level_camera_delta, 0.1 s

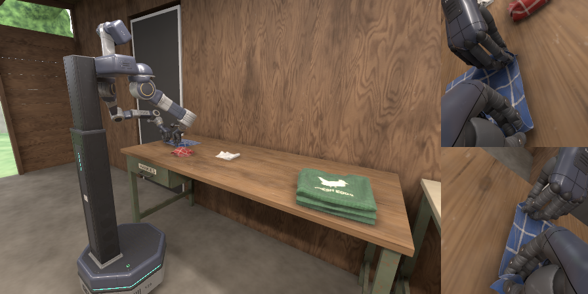R -340 418 1608, 0 100 0, -70 0 72, 0, tips 15 41 123, 21 55 125, 4 56 125, -12 52 122, -28 54 109. L -460 418 1705, 0 100 0, -88 0 47, 0, tips 16 -42 123, 21 -56 125, 4 -57 125, -12 -53 122, -28 -54 110. Base. Camera 1243, 1 26 97, 100 -2 0

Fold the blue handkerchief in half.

R500487499500500500501t501505498i500495498m500498499r500500500l500500500 L500489500500500500499t500493497i499504499m500502499r500499500l500500500 B500500500
